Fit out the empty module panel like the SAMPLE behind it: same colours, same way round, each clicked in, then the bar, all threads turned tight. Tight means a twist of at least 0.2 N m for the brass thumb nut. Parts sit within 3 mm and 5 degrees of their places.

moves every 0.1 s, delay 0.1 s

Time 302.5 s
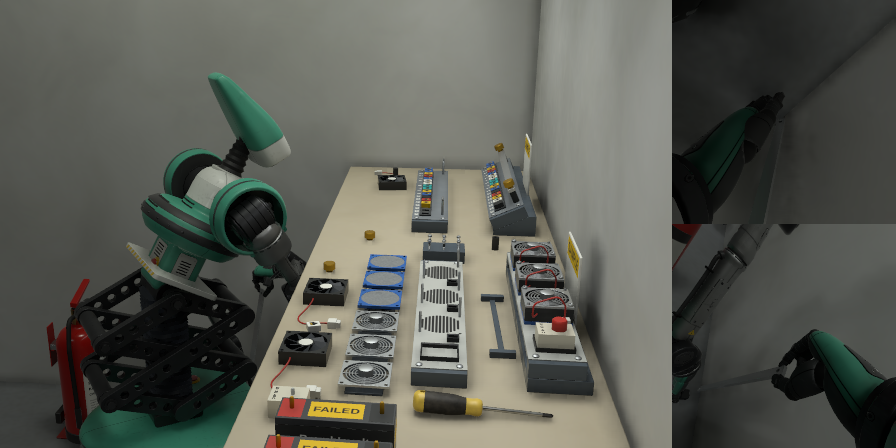C518 R436769890489591540421468552004t518533624i516560625m507545563r490543556l478542551e475723779 L417847904524531592507405531029t555396574i527357597m504347602r483355598l460377585e380731870

R500505499500498500500e507495504 L501503501
R501506499500498500500e506495504 L501505501
R502507499500497501500e503496504 L501505501
R502508499500497501500e503497504 L501506501
R504508498500497500500e504497503 L501506501
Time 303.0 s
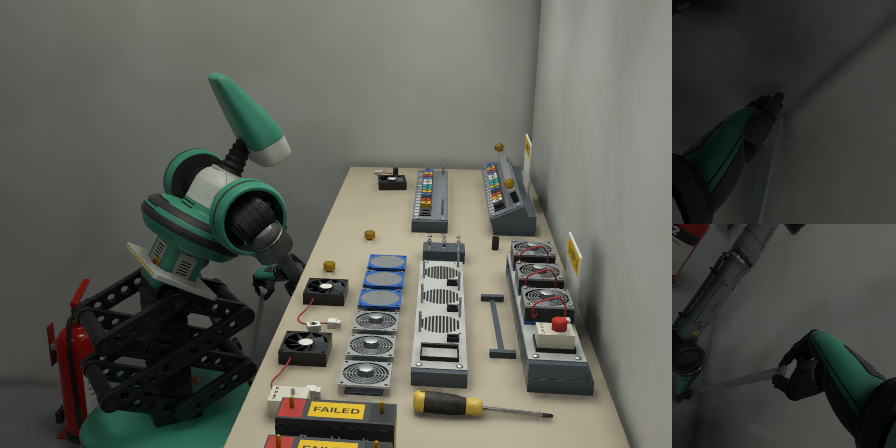C518 R437772890487591539419468549004t517533624i516560625m507545563r490543556l478542551e478721780 L417850905524531592507405531029t555396574i527357597m504347602r483355598l460377585e383732869

R505508498500497500500e504497502 L500506502
R506507498500497500500e504496502 L501505501
R505506498500497500500e503496502 L501505501
R504505498e503496502 L500504501
R503504498t501525490e504497501 L501503501
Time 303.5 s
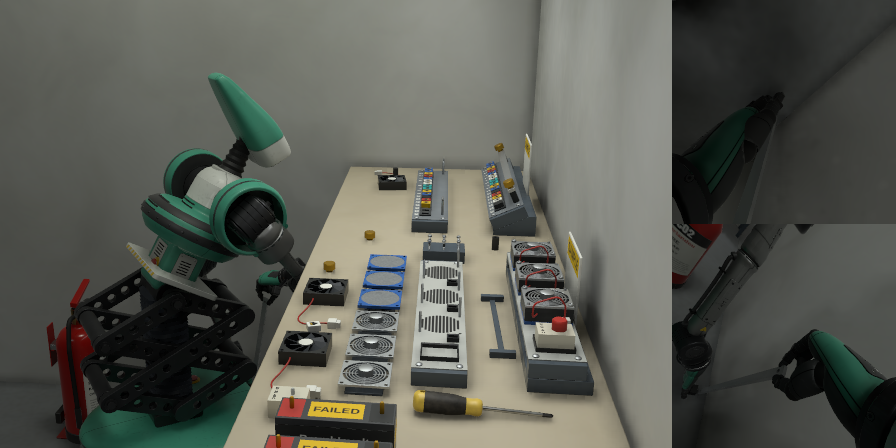C518 R439777889485591538416468545004t517533624i516560625m507545563r490543556l478542551e480718782 L418853906524531592507405530029t555396574i527357597m504347602r483355598l460377585e391733865

R502502499500499500500e504497501
R501501499e504497501 L500501500
Re503498501
L500500500500500499500
R500499500
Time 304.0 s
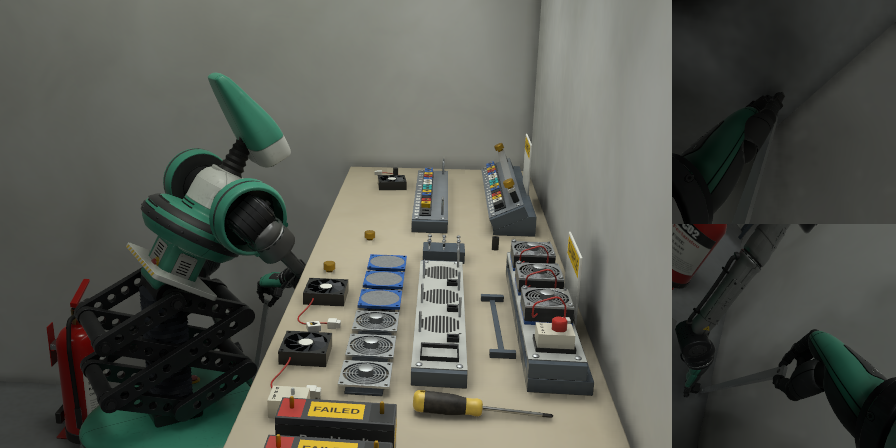C518 R440777889485591538416468544004t516533624i516560625m507545563r490543556l478542551e481717783 L418853906524531592506405531029t555396574i527357597m504347602r483355598l460377585e392733865

hold
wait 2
R500498501
R501497502501499500500
R502497502501497500500e502495506 L500499501
R502499503500496500500e502492510
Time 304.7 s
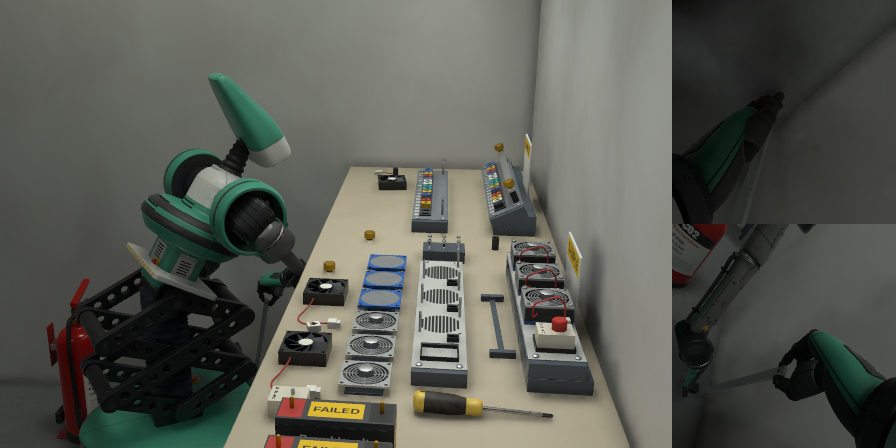C518 R440777889485591538415468542004t516533624i516560625m507545563r490543556l478542551e482716784 L418853906524531592506405531029t555396574i527357597m504347602r483355598l460377585e392733865

R503499505500496500500e500493512 L501499501
R503499506500496500500e497495512 L501500501
R503499505500495501500
R503499504500496501500 L501500501
R502499503500497500500
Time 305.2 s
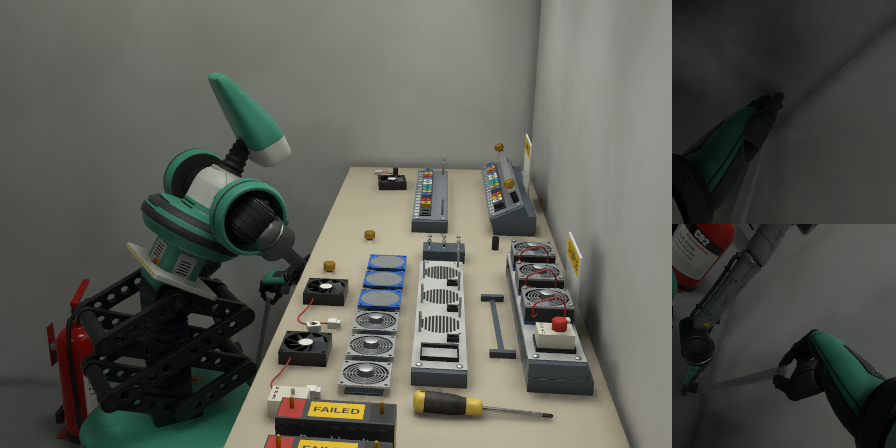C518 R442777892481591536412468536004t516533624i516560625m507545563r490543556l478542551e480714790 L418854907524531592506405531029t555396574i527357597m504347602r483355598l460377585e393733865

L500499501
R501499501 Lm500501502
Lm500499500
R500499500
hold
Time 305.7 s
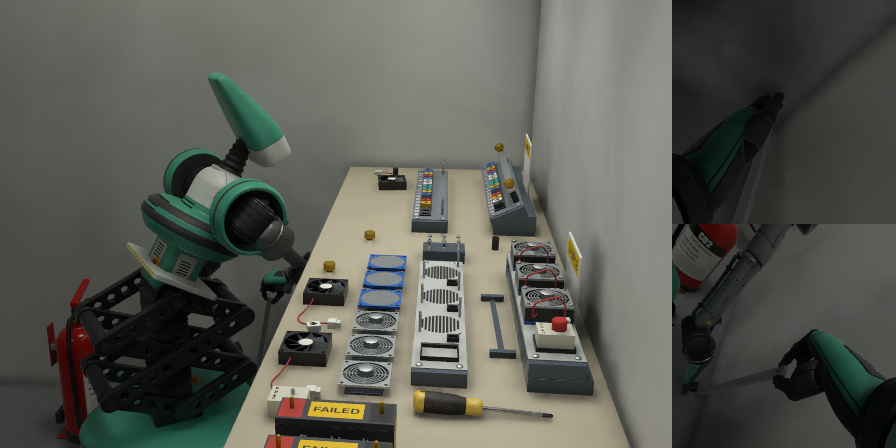C518 R442777892481591536412468534004t516533624i516560625m507545563r490543556l478542551e480713791 L418853907524531592506405531029t555396574i527357597m504346602r483355598l460377585e393733865

hold
R499499500
R499499501500499500500
R498499501
R497499501500499501500
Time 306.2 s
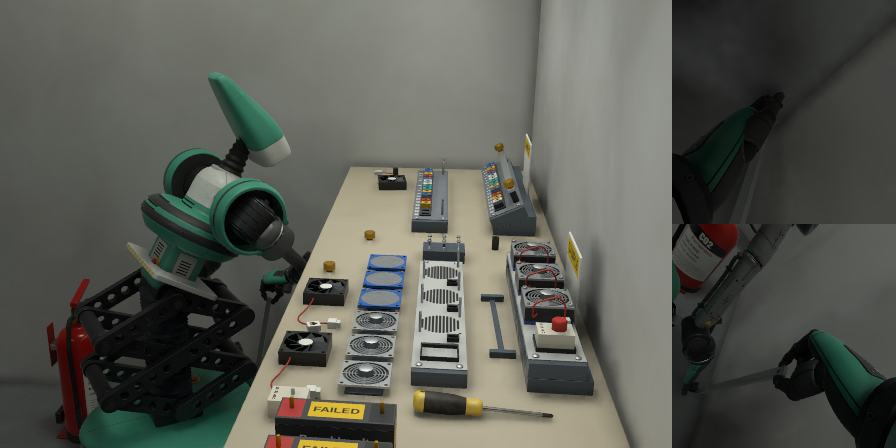C518 R442777893481591536411468534004t516533624i516560625m507545563r490543556l478542551e479713791 L418853907524531592506405531030t555396574i527357597m504346602r483355598l460377585e393733865

R496499502500499501500 Lm500499499
R496499502500499500500 Lm500500499
R497499502500498500500 Lm500499499
R497499502
R496499502500499500500 Lm500501500
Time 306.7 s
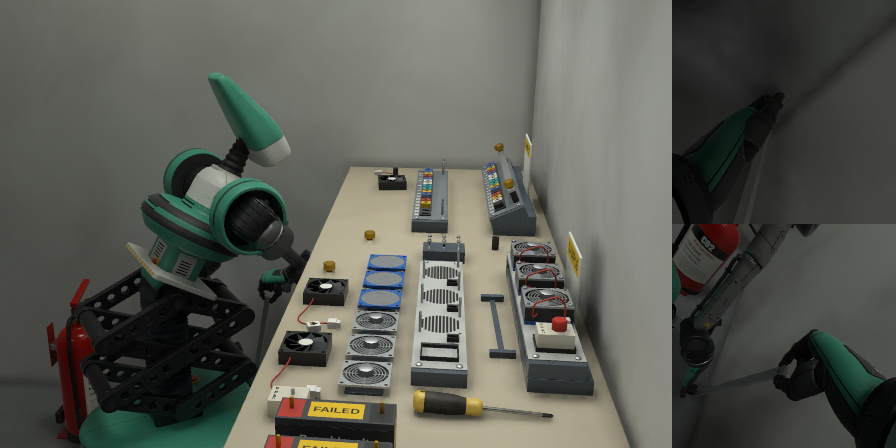C518 R440777894479591535411468531004t515533624i516560625m507545563r490543556l478542551e478712794 L418853907524531592506405531030t555396574i527357597m504346601r483355598l460377585e393733865

R496499501500498500500 Lm500502502
R497499500 Lm500502501
R498499499500498501500 Lm500500499
R499499497500497500500 Lm500499499
R499499496500497500500
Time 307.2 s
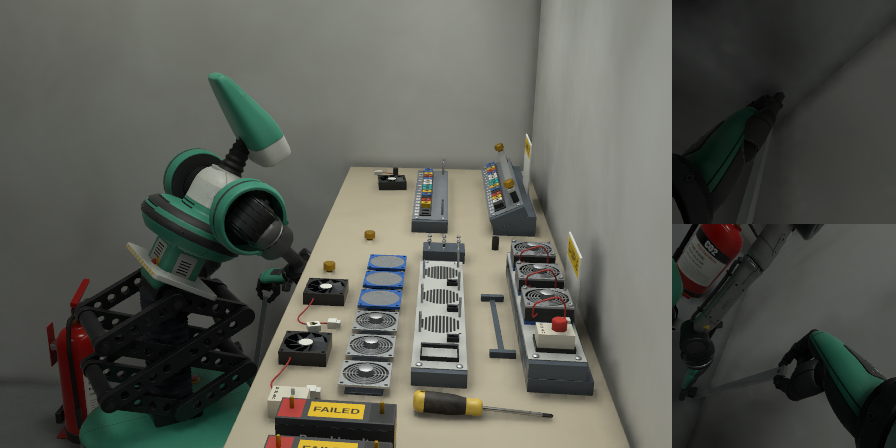C518 R439776893478591534410468528004t515533624i516560625m507545563r490543556l478542551e477712795 L418853907524531592506405531029t555396574i527357597m504347602r483355598l460377585e393733865

R499499496500497500500
R499500495500497500500
R499500495500497500500
R499500494500497500500
R498499493500497500500
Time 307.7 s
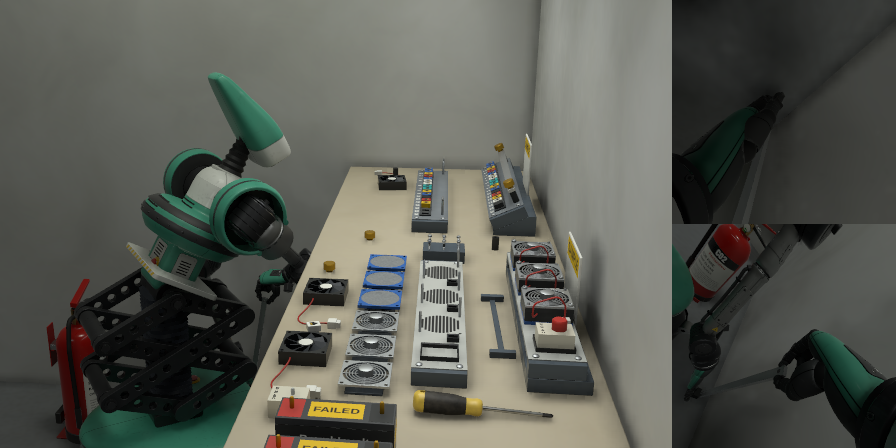C518 R438777891477591533408468523004t515533624i516560625m507545563r490543556l478542551e477712794 L418853907524531592506405531029t555396574i527357597m504346602r483355598l460377585e393733865

R498499491
R498500491500498500500
R498500492500497500500
R499500492500497501500
R499500492500497501500
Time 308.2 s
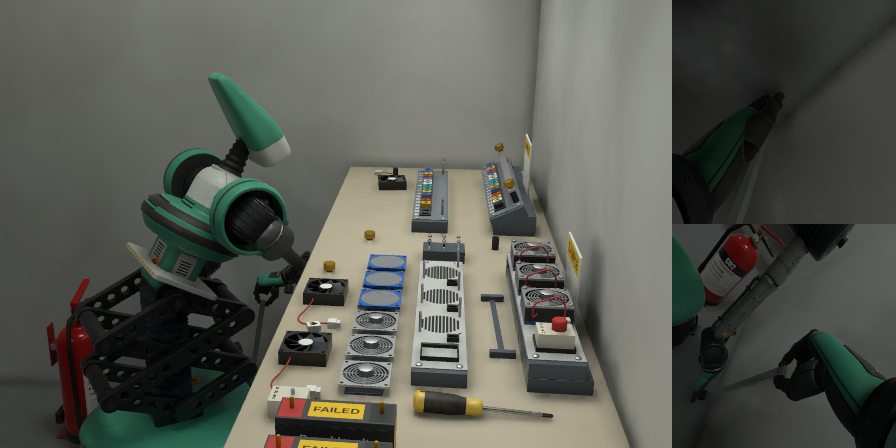C518 R437777887475592532407468519004t515533624i516560625m507545563r490543556l478542551e479713791 L418853907524531592506405531029t555396574i527357597m504346602r483355598l460377585e393733865

R498500492500498500500
R498500492500498500500
R499500492500498500500
R499500492501497500500
R499500494
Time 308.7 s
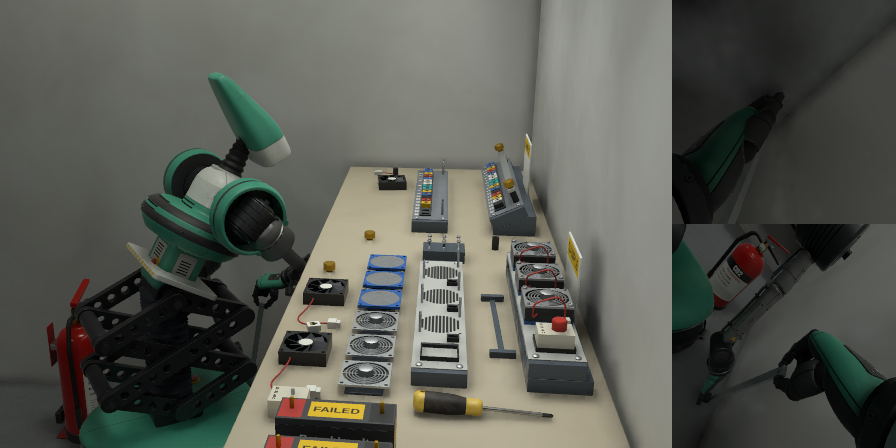C518 R436777882474591531406468515004t515533624i516560625m507545563r490543556l478542551e480714789 L418853907524531592506405531029t555396574i527357597m504346602r483355598l460377585e393733865

R499500496500499500500
hold
hold
hold
R501499502
R501498505
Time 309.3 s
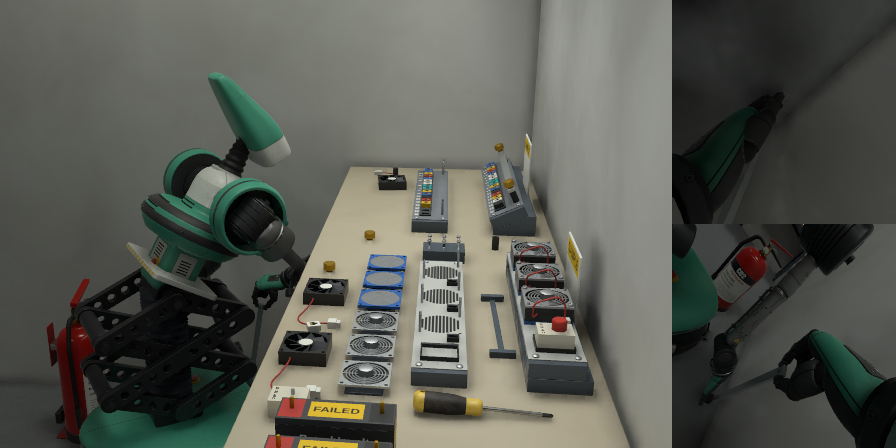C518 R436778882474592531406469514004t515533624i516560625m507545563r490543556l478542551e480714788 L418853907524531592506405531029t555396574i527357597m504346602r483355598l460377585e393733865

R502497509500501500500
R502497513
R502497515500501500500
R502497514500502500500
R502497514
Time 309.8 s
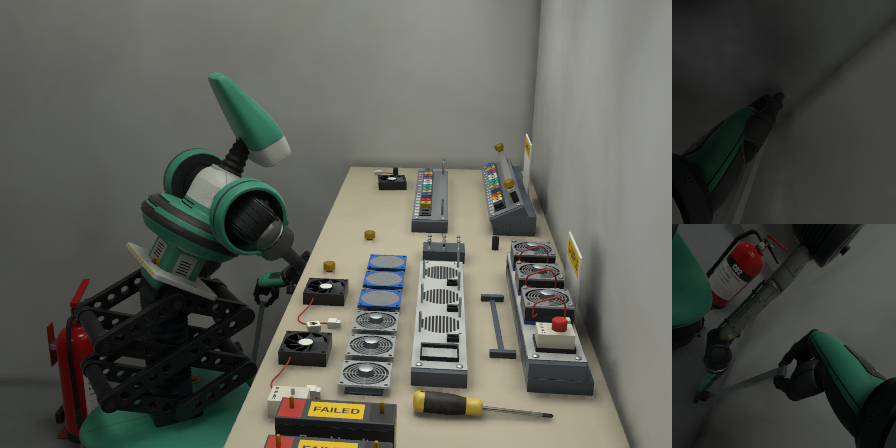C518 R437777887475592531406469516004t515533624i516560625m507545563r490543556l478542551e477712794 L418853907524531592506405531029t555396574i527357597m504346602r483355598l460377585e393733865

R503497514500501501500
R502498513500501501500
R501499510 L499500499
R499499506t505525490
R498499503500501499500
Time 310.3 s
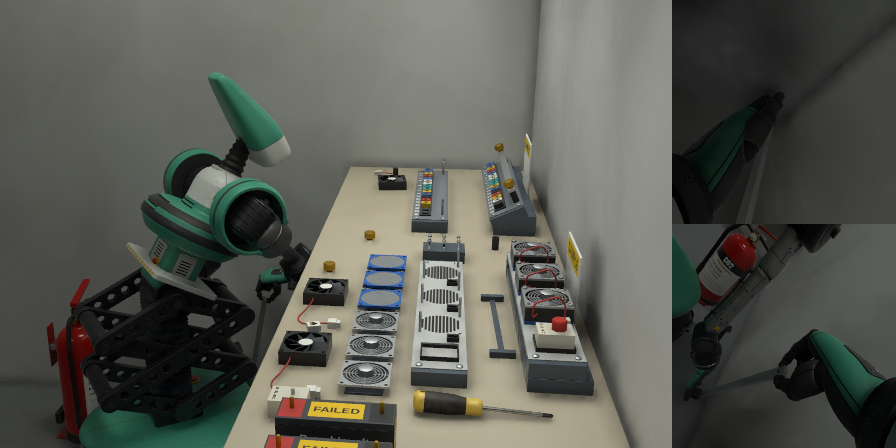C518 R438776894474592531407468518004t515533624i516560625m507545563r490543556l478542551e472709801 L418853907524531592506405531029t555396574i527357597m504347602r483355598l460377585e393733865

R497499501 L499499500
R497499500
R497499498 L499499501
R497499496e505501497 L500500501
R498500493500499501500t502525490e508502494 L500500501
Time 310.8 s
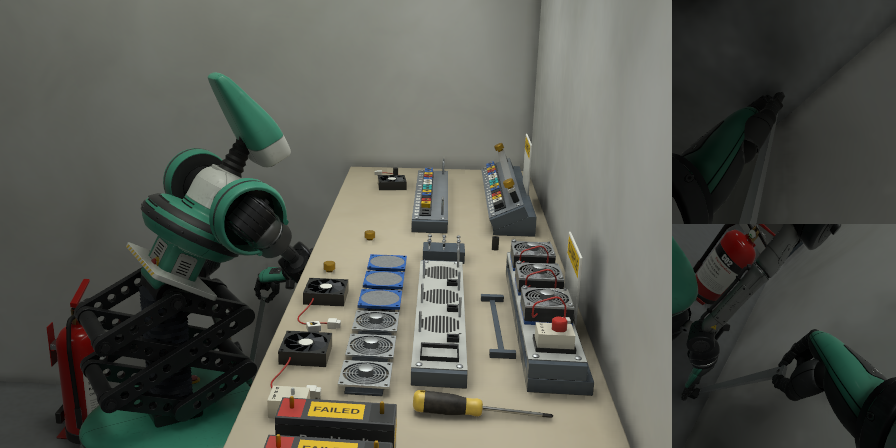C518 R437776894476592531407469518004t517533624i516560625m507545563r490543556l478542551e473709800 L418853907524531592506405531029t555396574i527357597m504347602r483355598l460377585e393733865

R498499491e509504491
R499500488500499500500
R498499488501499500500
R498501487
R498501486500498501500
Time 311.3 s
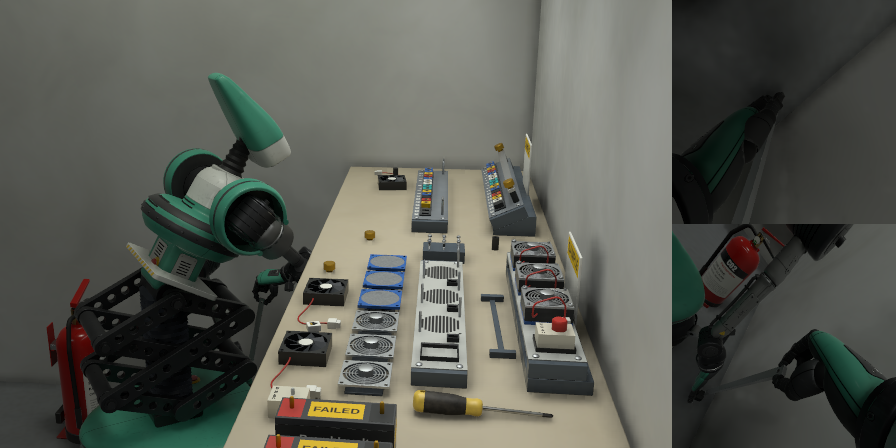C518 R436776889475592531407469517004t517533624i516560625m507545563r490543556l478542551e478712794 L418854907524531592506405531029t555396574i527357597m504347602r483355598l460377585e392733865

R499501485
R498501485500498500500
R498502485501499500500
R498502486502499500500
R499502486503499500500
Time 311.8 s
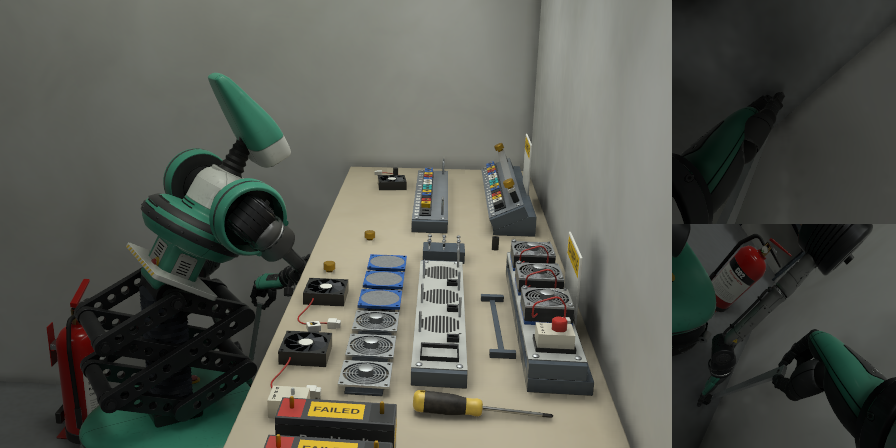C518 R435778881474591532406468514004t517533624i516560625m507545563r490543556l478542551e482715786 L418854907524531592506405531029t555396574i527357597m504347602r483355598l460377585e392733865

R498501486503500500500t501525490
R499501489503500500500
R499501493
R500500496501500500500
hold
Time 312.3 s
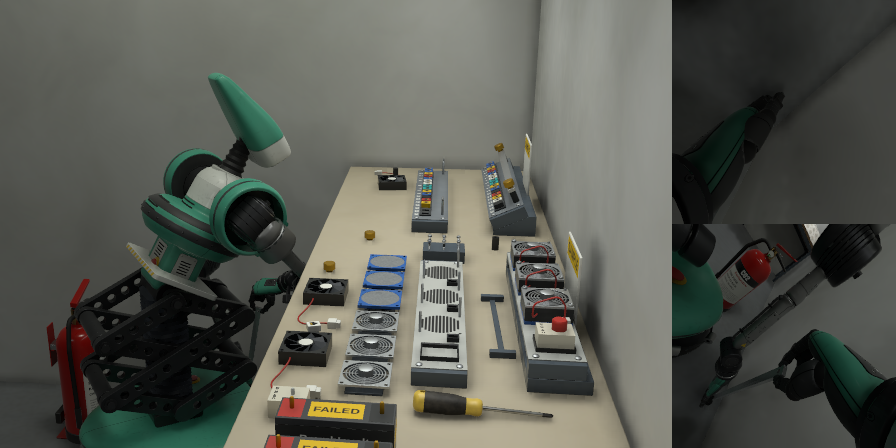C518 R434779876474590535406468512004t515533624i516560625m507545563r490543556l478542551e483717780 L418854907524531592506405531029t555396574i527357597m504347602r483355598l460377585e392733865

hold
hold
hold
R499499499
R499500497501500500500
R500501495
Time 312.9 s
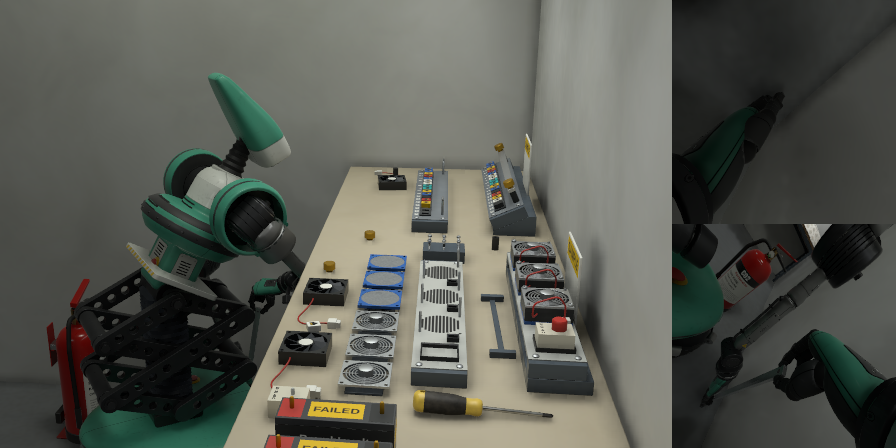C518 R434778875475590536406468512004t515533624i516560625m507545563r490543556l478542551e484718780 L418854907524531592506405531029t555396574i527357597m504347602r483355598l460377585e392733865

R500501493501499499500
R499501491502499499500e505499492
R499502489e506500490 Lm500500499
R500503489502500500500
R498503489
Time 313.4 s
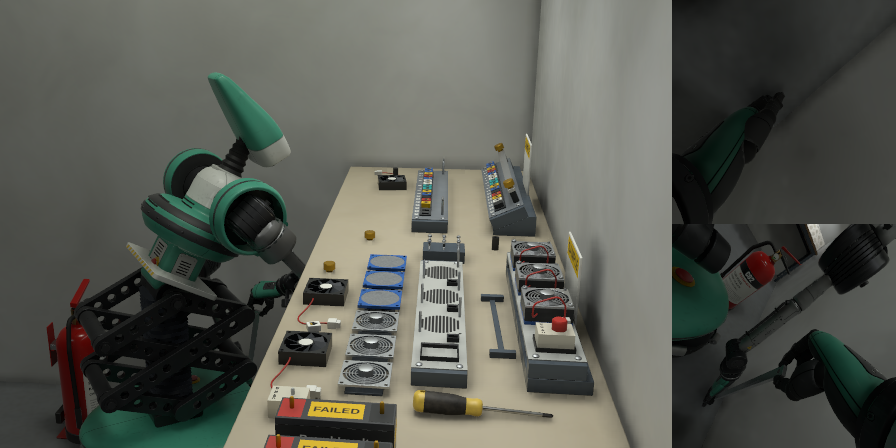C518 R434780871475589538405469511004t515533624i516560625m507545563r490543556l478542551e486718775 L418854907524531592506405531029t555396574i527357597m505347602r483355598l460377585e392733865

R499502489502499500500 Lm500501501
R499502489502499499500
R500503489 Lm500500501
R499503490501500500500
R499502493 L500499500
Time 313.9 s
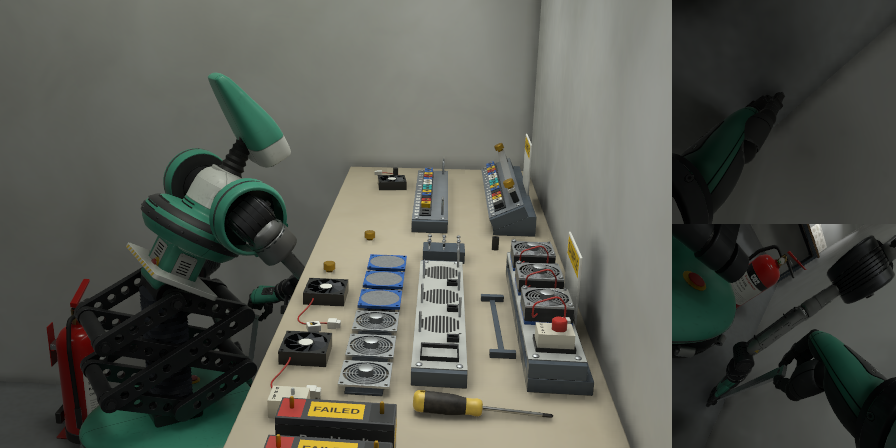C518 R433781865476588540405470509004t515533624i516560625m507545563r490543556l478542551e487719769 L418854907524531592506405531029t555396574i527357597m505347602r483355598l460377585e392733865

R499500495501500500500
R500498497 L500498501
R500497499 L500496501
R501495500 L499495500
R500494500 L500495499
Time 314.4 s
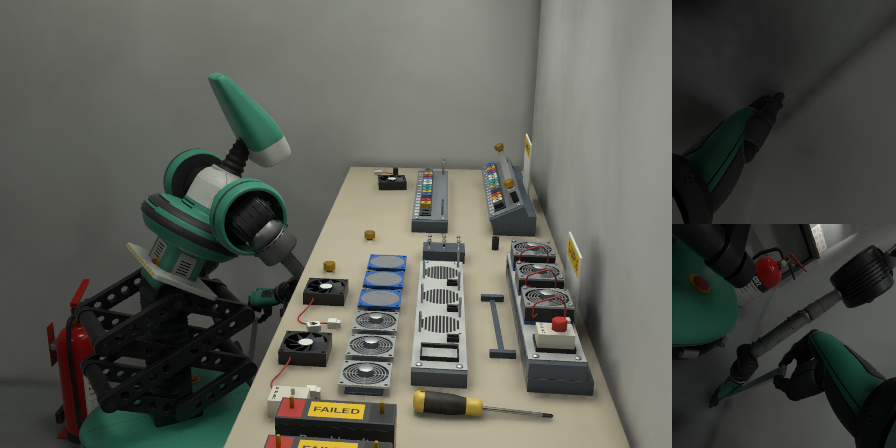C518 R433781864476588541405470509004t515533624i516560625m507545563r490543556l478542551e487719768 L418852907524531592506405531029t555396574i527357597m505347602r483355598l460377585e389733867

R500494500 L500494500
R500495500 L500494501
R500495499 L499495501
R500494499t504524490 L501495500
R500494500 L500495500
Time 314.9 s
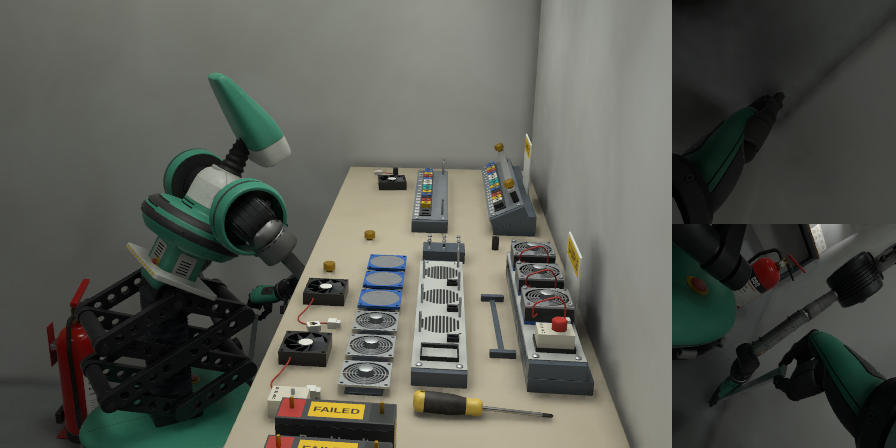C518 R433779864476588541405470509004t515533624i516560625m507545563r490543556l478542551e488719767 L418850907524531592506405531029t555396574i527357597m504347602r483355598l460377585e384732869

R500495500 L500496500
L500497500
R500498500
hold
L500499500
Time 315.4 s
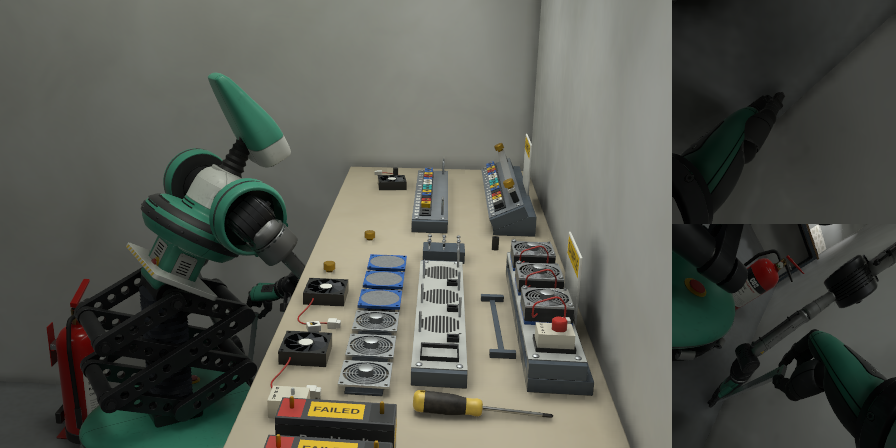C518 R433777864476588541405470509004t517533624i516560625m507545563r490543556l478542551e489718767 L418849907524531592506405531029t555396574i527357597m504347602r483355598l460377585e382731870

hold
hold
R499498502 L500499500500501501500
R499497506500501501500 L501499500
R500495512499502501500 L502500500500502502500
R500493516498503501500 L503500500500504502500
